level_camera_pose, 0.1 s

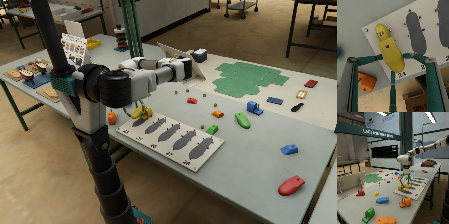R -276 871 1278, 0 100 -1, -5 -1 -100, 61, tips 0 -35 198, 34 20 199, -31 19 199. Base. Camera 954, -5 57 82, 100 10 0
R431718569500600499495499400061t500500500i500500500m500500500 B500500500

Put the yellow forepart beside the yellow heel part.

R430718570501600499493499400047t501509498i482490496m514494497
